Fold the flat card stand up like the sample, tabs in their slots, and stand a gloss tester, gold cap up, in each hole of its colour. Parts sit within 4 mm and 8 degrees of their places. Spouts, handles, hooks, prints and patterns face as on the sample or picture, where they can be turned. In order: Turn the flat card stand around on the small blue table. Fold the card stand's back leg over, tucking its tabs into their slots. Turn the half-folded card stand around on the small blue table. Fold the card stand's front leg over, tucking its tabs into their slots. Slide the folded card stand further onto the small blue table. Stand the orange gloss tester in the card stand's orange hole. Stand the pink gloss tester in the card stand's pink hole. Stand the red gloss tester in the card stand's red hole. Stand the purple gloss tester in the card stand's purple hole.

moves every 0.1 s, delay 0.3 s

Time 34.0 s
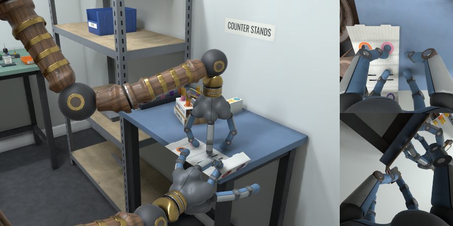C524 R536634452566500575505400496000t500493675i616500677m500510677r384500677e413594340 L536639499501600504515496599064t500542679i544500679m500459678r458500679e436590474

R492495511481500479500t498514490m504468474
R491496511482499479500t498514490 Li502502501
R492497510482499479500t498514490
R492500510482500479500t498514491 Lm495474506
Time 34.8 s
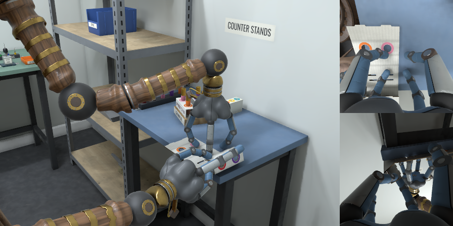C524 R530631460567500574451425544000t500493676i616500677m500510677r384500677e404600347 L536639499501600503515496599064t500542679i543500679m500459679r458500679e436590474

R494505508482500479500t498514491m505467473
R494507508481500479500t498513491 Lm496473506
R494508507481499479500t498513491 Li500501500
R495507506483499481500t498513491
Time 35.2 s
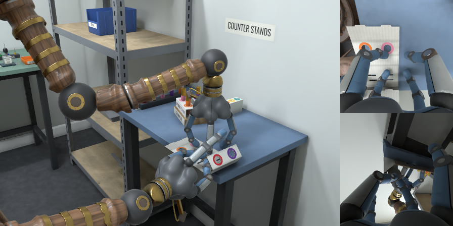C524 R527632464567500574432460561000t500493676i616500677m500510677r384500677e399603353 L536639499501600503515496599065t500542679i543500679m500459679r458500679e436590474

R497507504485500483500t498513492
R497506503488500486500t498513492m504467473
R498505502490500489500t498513492 Li499500500m496473506
R499504501493500492500t498513492
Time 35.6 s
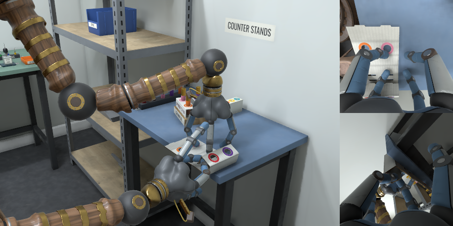C524 R525635466567500575425499567000t500493675i616500677m500510677r384500677e395605359 L536639499501600503515497599065t500542679i543501679m500458679r458500679e436590474

R499502501496500495500t498513492 Li499499500
R499501501497500497500t498513491m504467472
Rt498513491
Rt498513492 Lm496473506
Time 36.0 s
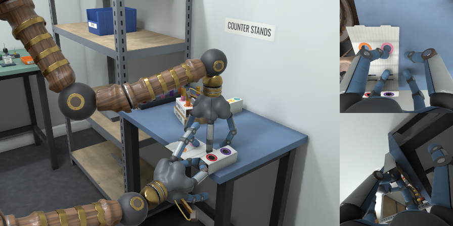C524 R525638467567500574427520565000t500493676i616500677m500510677r384500677e393606364 L536639499502600503515497599065t500542679i543501679m500458679r458500679e436590474

Rt498513492
Rt498513492 Li499499500
Rt498513492
Rt498513492m504467472
Rt498513492 Li499498500
Rt498513492
R500500499t498513492m504466472
Rt498513492 Li499498499
Rt498513492
Rt498513492
